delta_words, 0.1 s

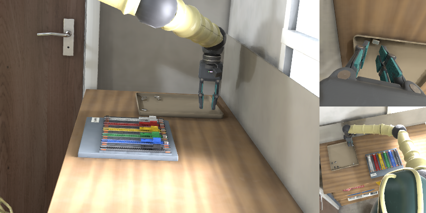R 200 459 1834, 0 100 1, -100 0 7, 30. Base. Camera 509, 2 26 97, 100 -6 0

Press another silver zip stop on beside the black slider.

R near 1 tipaway 0 B500500500
